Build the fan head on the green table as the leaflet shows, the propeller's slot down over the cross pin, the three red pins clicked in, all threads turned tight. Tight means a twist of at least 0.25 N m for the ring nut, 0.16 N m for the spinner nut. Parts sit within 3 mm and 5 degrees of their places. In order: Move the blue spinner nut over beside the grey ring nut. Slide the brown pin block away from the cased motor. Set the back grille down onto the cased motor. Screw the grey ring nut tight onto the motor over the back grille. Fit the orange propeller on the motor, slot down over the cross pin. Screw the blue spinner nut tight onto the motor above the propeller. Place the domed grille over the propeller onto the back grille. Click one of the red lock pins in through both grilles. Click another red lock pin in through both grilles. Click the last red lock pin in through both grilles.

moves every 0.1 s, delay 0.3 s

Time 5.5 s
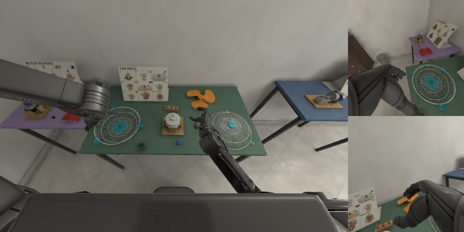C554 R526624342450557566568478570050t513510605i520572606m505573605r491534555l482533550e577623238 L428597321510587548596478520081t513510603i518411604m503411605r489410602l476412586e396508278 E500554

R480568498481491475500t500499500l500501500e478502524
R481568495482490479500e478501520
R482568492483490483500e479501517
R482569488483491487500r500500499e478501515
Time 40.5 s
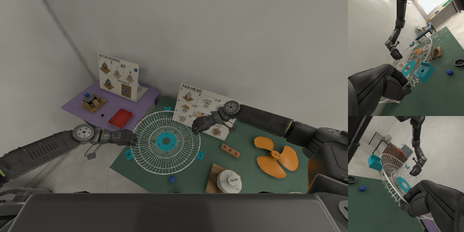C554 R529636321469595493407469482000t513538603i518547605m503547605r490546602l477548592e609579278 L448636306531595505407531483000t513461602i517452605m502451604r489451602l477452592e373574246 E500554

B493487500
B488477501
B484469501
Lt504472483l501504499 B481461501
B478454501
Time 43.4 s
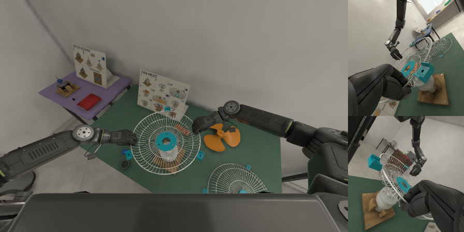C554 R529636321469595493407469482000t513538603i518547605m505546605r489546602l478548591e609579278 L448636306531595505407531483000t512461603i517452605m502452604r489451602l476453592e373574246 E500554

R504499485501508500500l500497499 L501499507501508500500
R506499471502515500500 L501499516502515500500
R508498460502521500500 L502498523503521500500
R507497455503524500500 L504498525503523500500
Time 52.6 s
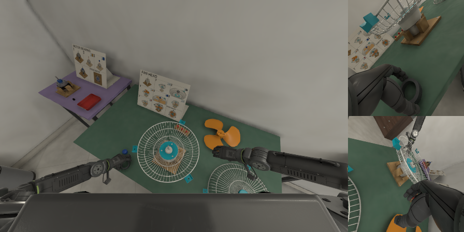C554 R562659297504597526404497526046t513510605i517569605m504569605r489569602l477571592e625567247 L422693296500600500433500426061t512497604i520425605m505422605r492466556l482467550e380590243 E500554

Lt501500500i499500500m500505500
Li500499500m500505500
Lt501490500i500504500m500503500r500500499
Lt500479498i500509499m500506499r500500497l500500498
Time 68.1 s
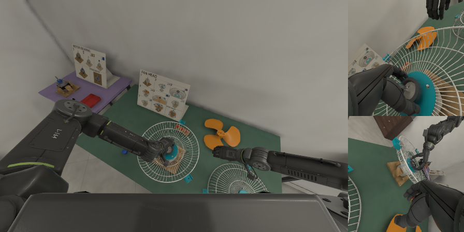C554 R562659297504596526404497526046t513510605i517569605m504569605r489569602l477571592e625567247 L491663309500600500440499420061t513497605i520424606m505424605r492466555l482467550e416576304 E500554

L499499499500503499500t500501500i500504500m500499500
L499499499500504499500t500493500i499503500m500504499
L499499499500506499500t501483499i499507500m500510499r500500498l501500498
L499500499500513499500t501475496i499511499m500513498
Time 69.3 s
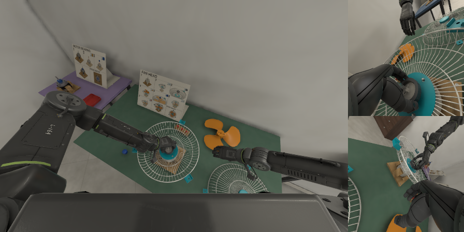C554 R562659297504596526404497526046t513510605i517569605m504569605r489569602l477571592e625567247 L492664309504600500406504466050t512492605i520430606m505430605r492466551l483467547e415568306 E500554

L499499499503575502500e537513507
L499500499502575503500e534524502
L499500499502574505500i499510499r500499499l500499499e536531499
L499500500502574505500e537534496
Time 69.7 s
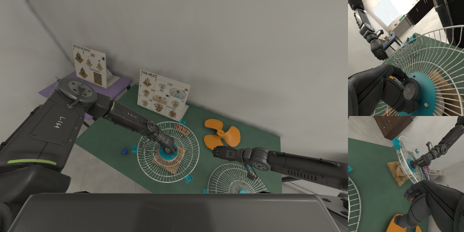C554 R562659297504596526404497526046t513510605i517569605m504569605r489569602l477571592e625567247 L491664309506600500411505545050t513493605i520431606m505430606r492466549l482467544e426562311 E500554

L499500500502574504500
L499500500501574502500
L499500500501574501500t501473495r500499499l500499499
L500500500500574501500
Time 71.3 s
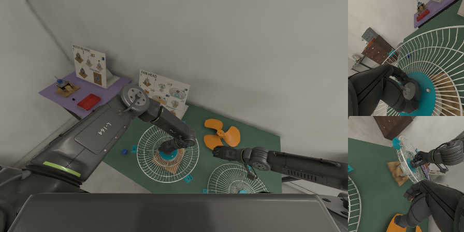C554 R561659297504597526404497526046t513510605i517569605m504569605r489569602l477571592e625567247 L490664309499600500600501506050t513493605i520431606m505430606r491464547l481465543e464567310 E500554

L499500499500485499500i500499500m500499500
L499500499500474500500t500501500i500498500m500498500
L500499499500458500500t500501500i500498500m500498500e488509500
L500499499500446500500t501502500i500497500m500497500
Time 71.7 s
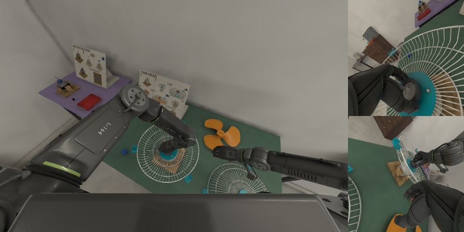C554 R561659297504597526404497526046t513510605i517569605m504569605r489569602l477571592e625567247 L490664309500600500600500509052t513494605i520430606m505430606r491464547l481465543e464567310 E500554

L499500499500437500500t501504500i500495500m500495500r500501503l501502502e470516500
L499500499500434500500t500503500l500501502
L498500499500432500500t500501500r500502506l500501504
L498499499500432500500r500500504l500501502
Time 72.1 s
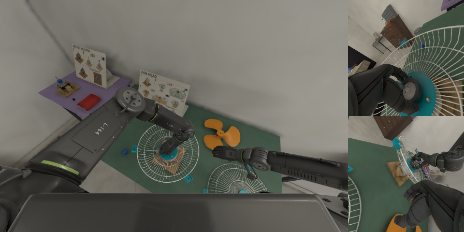C554 R561659297504596526404497526046t513510605i517569605m504569605r489569602l477571592e625567247 L491664309500600500585500552057t513496605i520427606m505427606r491464547l481465543e460570310 E500554

L499499499500432499500r500500502l501502503
L499499499500432498500r500500502l501501503e443509494
L499499500499431497500l501501502
L498499500498431496500
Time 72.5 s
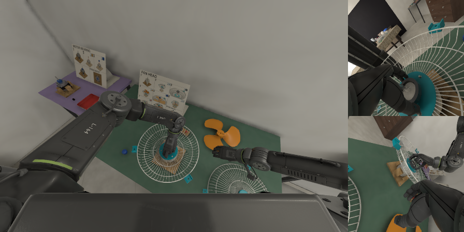C554 R561659297504597526404497526046t513510605i517569605m504569605r489569602l477571592e625567247 L491664309500600500528500596062t513498605i520423606m505423606r491466552l481466546e448574310 E500554

L498499500497431496500r500500502l500500501
L498499499497431496500
L498499499497431496500
L499498499497433497500l500500501
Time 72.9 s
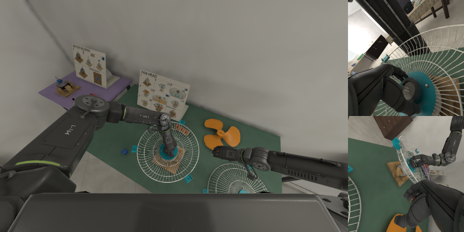C554 R562659297504597526404497526046t513510605i517569605m504569605r489569602l477571592e625567247 L491664309502600500454501589062t513498605i520423606m505423606r491466554l482468549e430576308 E500554

L501498498497442497500e493468507
L501497497497453497500
L501497498498460498500e526462519
L499497500498462499500e521474513
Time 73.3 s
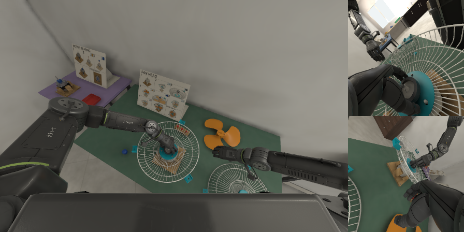C554 R562659297504596526404497526046t513510605i517569605m504569605r489569602l477571592e625567247 L491664310503600500406503534062t513498605i520423606m505423606r491466555l482468550e416574304 E500554

L497499501499454502500e512490506
L496500501499445504500e499509498
L496501499499438506500e487532488
L495502497499438507500t501497500e481550479
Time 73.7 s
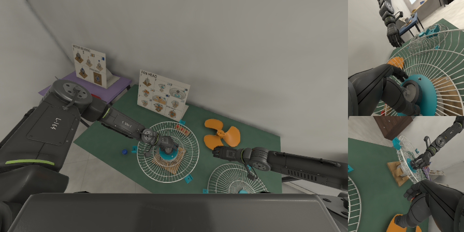C554 R562659297504597526404497526046t513510605i517569605m504569605r489569602l477571592e625567247 L492663309507600498401507488063t512499605i520423606m505423606r491466555l482468550e421563309 E500554

L494502496498454507500e484545480
L495501496499474505500
hold
Lt500501500
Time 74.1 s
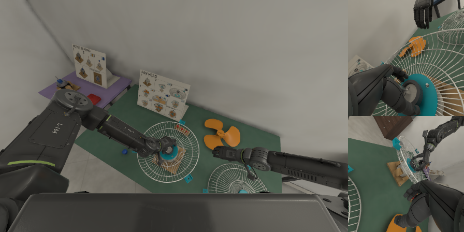C554 R562659297504596526404497526046t513510605i517569605m504569605r489569602l477571592e625567247 L492664310503600501429503430063t512499604i520423606m505423606r491466555l482468550e419569307 E500554

L499500499t500501500
hold
Lt500497500i500501499m500503499
Lt500495500i500503499m500505499
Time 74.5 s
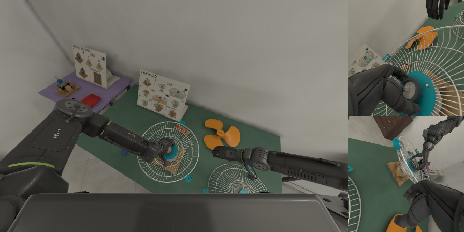C554 R562659297504597526404497526046t513510605i517569605m504569605r489569602l477571592e625567247 L491664309500600500440500420062t513497604i520423606m505423606r491466555l482468550e416576304 E500554

L500499499500501500500t500495500i500503500m500505500e496503497
Lt500495500i500506500m500505500
L499499499500502499500t500495500i500506500m501500500
L499500499500502499500t500500501
L499500499500503499500t500495500i499502500m500503500
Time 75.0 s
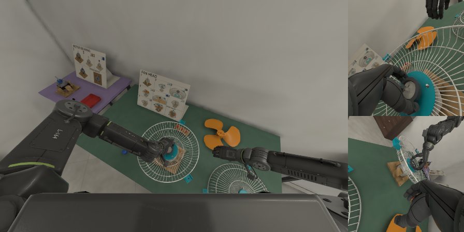C554 R562659297504596526404497526046t513510605i517569605m504569605r489569602l477571592e625567247 L491664309500600500440500420055t513494604i520426605m505427605r491466555l482468550e416577304 E500554

L499500499500505499500t501485499i499506500m500508499r500500498l501499498
L499500499500509499500t501475496i499511499m499512498
L499499499500518498500t501475496i499513499m500512498r500500497
L499499499501530498500t501475495i499514499m500513498l501500498e497480506
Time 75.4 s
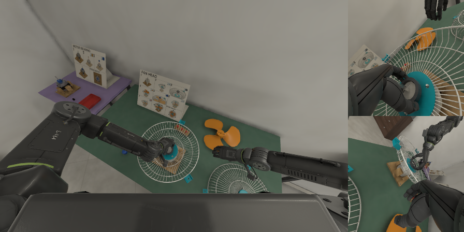C554 R562659297504597526404497526046t513510605i517569605m504569605r489569602l477571592e625567247 L491664309500600500438500421053t513494605i520428605m506427605r491466555l482468550e415577303 E500554

L499499500501546496500r500500498
L499499500502559496500t500475495r500500498l500500498
L499499499502568496500i499512499r500500498l500500498
L498499499503573497500
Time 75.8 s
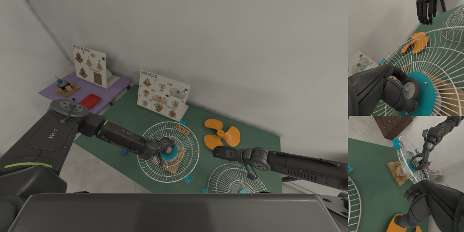C554 R562659297504596526404497526046t513510605i517569605m504569605r489569602l477571592e625567247 L491664309502600500426501433050t513491605i520429605m505429605r491466553l482467548e414574303 E500554

L498499499503574499500m500511498r500500498l500500498e536481517
L499499499503575500500
L499499499503575502500e540505510
L499499499503575503500r500499498l500499499e536518505
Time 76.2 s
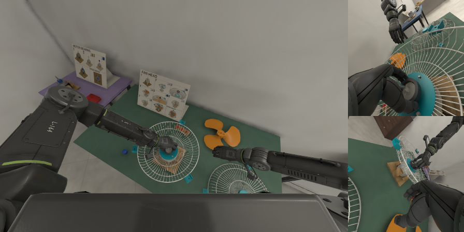C554 R562659297504596526404497526046t513510605i517569605m504569605r489569602l477571592e625567247 L492664309506600500400506495050t512493604i520430605m505430605r492466551l482467545e418565308 E500554

L499499499503575504500e535528501
L499500499502575505500e537533497
L499500500502574504500e543528497
L499500500501574503500
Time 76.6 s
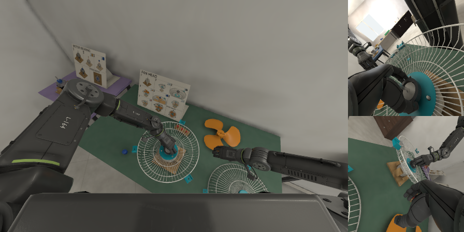C554 R562659297504597526404497526046t513510605i517569605m504569605r489569602l477571592e625567247 L491664309505600500429504570050t513493604i520431605m505430606r492466549l482467544e430564311 E500554

L500500500501574502500
L500499500501574501500e548502498
L500499499501575501500
L500499499500575501500e543489498
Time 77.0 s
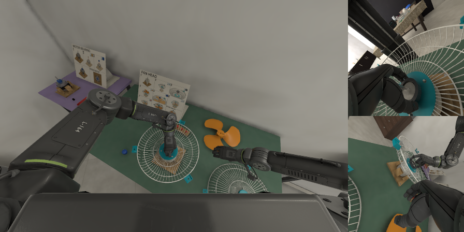C554 R562659297504597526404497526046t513510605i517569605m504569605r489569602l477571592e625567247 L491664309501600500503500600050t512493604i519431605m505430605r492465548l482466543e442573311 E500554

L500499499500575501500
L500499499500571501500
L500499499500552500500e517489499
L499499499500530500500
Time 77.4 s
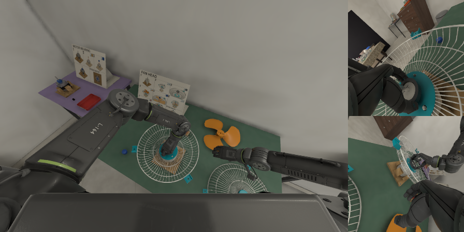C554 R561659297504597526404497526046t513510605i517569605m504569605r489569602l477571592e625567247 L490664309500600500575500566050t512493604i520431605m505430605r492465548l482466543e456572310 E500554

hold
L499499498
hold
hold
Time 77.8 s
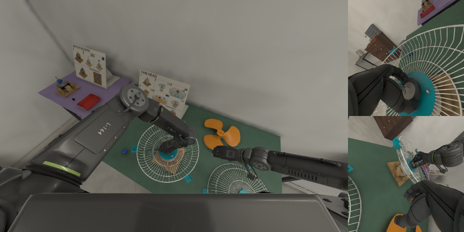C554 R561659297504596526404497526046t513510605i517569605m504569605r489569602l477571592e625567247 L490664310500600500600500510050t512493604i520431605m505430605r492465548l482466543e463567310 E500554

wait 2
L499499499500498500500t500486499i500505500m500506499
L499499499500495500500t499500500i499500500m500501500
L499499499500485500500t500501500i500499500m500499500
L499499499500474499500t500501500i500498500m500498500e494504500
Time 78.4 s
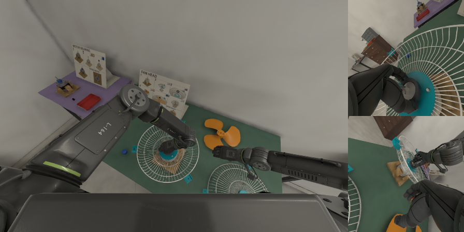C554 R561659297504597526404497526046t513510605i517569605m504569605r489569602l477571592e625567247 L491664309500600500600500506050t513493604i520431605m505430605r492465548l482466543e464567310 E500554

L499500498501458499500t501501500i500498500m500498500
L500500499501446499500t501502500i500497500m500497500
L499500499500438500500t501505500i500494500m500495500r500500502l500501502
L499499500500434500500t500504500i500496500m500496500r500501505l501502502
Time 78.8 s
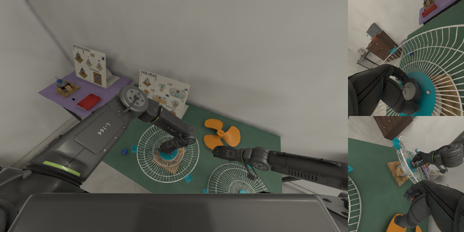C554 R561659297504596526404497526046t513510605i517569605m504569605r489569602l477571592e625567247 L490664309499600500598501519054t512495604i520429605m505428605r492465548l482466543e463568310 E500554

L499499499500432500500t500502500l500501504
L499499499500432499500r500500502
L499500499499432499500t500499500r500500502l500500502e447512496
L499499499499432498500l501500501
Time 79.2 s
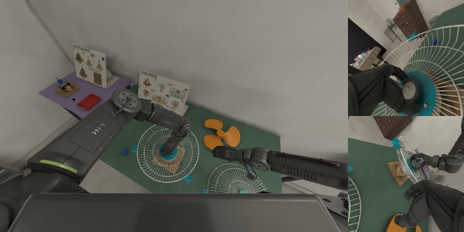C554 R561659297504597526404497526046t513510605i517569605m504569605r489569602l477571592e625567247 L491665309500600500568500573063t513499604i520423606m505424605r492466550l482467545e455572310 E500554

L498499500499431497500l501500501
L498499500498431496500r500500502l500500501
L498499500498431496500l500500502
L498499499497431496500
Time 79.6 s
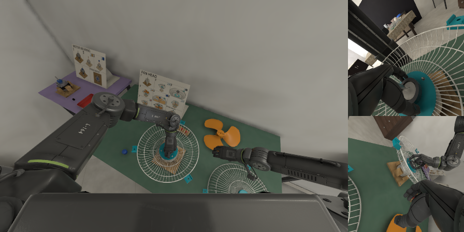C554 R561659297504597526404497526046t513510605i517569605m504569605r489569602l477571592e625567247 L491665309500600500500500600063t513499604i520423606m505423605r492466553l482467548e440575310 E500554

L499499499497431496500
L499498499497433497500
L501498498497442497500
L502497498497452497500
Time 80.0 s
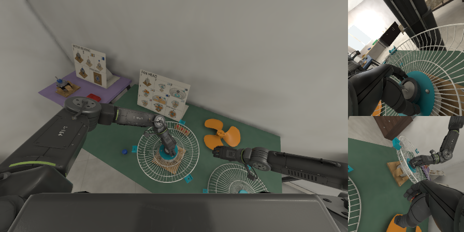C554 R562659297504596526404497526046t513510605i517569605m504569605r489569602l477571592e625567247 L491665309502600500431502573062t513499604i520424606m505423605r492466555l482467550e422576306 E500554

L501497498498460497500e527463519
L499497499498461499500e522476513
L497499500499453502500e510492505
L496500501499444504500e495512496
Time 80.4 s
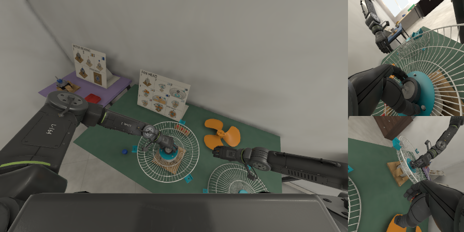C554 R562659297504596526404497526046t513510605i517569605m504569605r489569602l477571592e625567247 L492665309505600499401505514063t513499604i520424606m505423605r492466555l482467550e417568307 E500554

L495502499499437507500t501498501e486534487
L495502497498439508500t502497501e481549479
L494502496498456507500t502496501e485542481
hold
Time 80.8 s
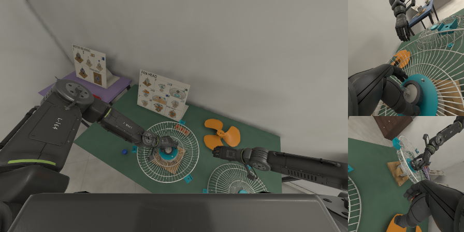C554 R562659297504597526404497526046t513510605i517569605m504569605r489569602l477571592e625567247 L492664310507600500407507464064t512500604i520424606m505423605r492466555l482467550e421563309 E500554

L497500497500490502500t500499500
hold
Lt499501500
hold
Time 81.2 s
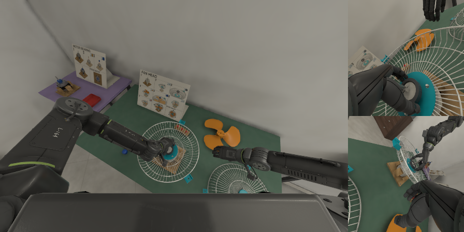C554 R562659297504596526404497526046t513510605i517569605m504569605r489569602l477571592e625567247 L491664309500600500438500422061t513497605i520424606m505423605r492466555l482467550e417575305 E500554

Lt500499500i500503500m500503500
L500500499500501500500t500497500i500504500m500505500
Li500504500e496503497
L499500500500502500500i500504500m500505500
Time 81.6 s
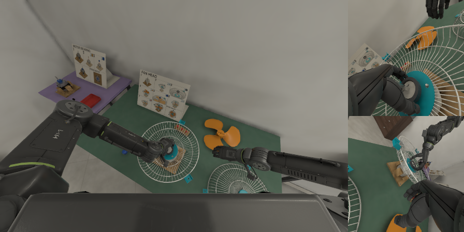C554 R562659297504597526404497526046t513510605i517569605m504569605r489569602l477571592e625567247 L491664309500600500441500420062t513498605i520424606m505423605r492466555l482467550e416577304 E500554

Lt500497500i500504500m500501500
L499499499500502499500i500501500
L499499498500503499500i500499500m500499500
L499499498500505499500t500501500i500501500m500501500
